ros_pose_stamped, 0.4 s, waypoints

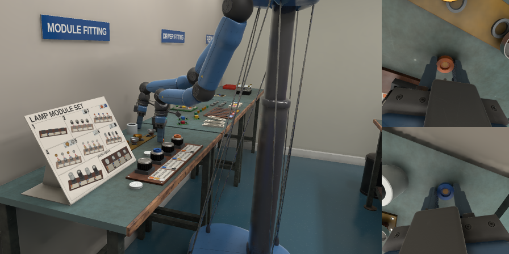R 604 -336 823, 17 5 -98, 30 -95 0, 33. L 422 -109 821, 0 0 -100, 5 -100 0, 33. Base. Camera 94 1486 1314, 11 -96 -25, -99 -12 4
right_pose: {position: {x: 0.6039, y: -0.3360, z: 0.8230}, orientation: {x: -0.984, y: -0.152, z: -0.089, w: 0.014}}
right_gripper: {position: 0.0328}
left_pose: {position: {x: 0.4224, y: -0.1086, z: 0.8212}, orientation: {x: 1.000, y: 0.025, z: 0.000, w: 0.000}}
left_gripper: {position: 0.0328}
base: {forward: 0.0000, left: 0.0000, turn_left: 0.000}

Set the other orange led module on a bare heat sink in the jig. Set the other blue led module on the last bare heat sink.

right_pose: {position: {x: 0.5861, y: -0.3077, z: 0.8726}, orientation: {x: -0.984, y: -0.152, z: -0.089, w: 0.014}}
right_gripper: {position: 0.0237}
left_pose: {position: {x: 0.4210, y: -0.0783, z: 0.8648}, orientation: {x: 1.000, y: 0.025, z: 0.000, w: 0.000}}
left_gripper: {position: 0.0242}
base: {forward: 0.0001, left: -0.0001, turn_left: 0.000}
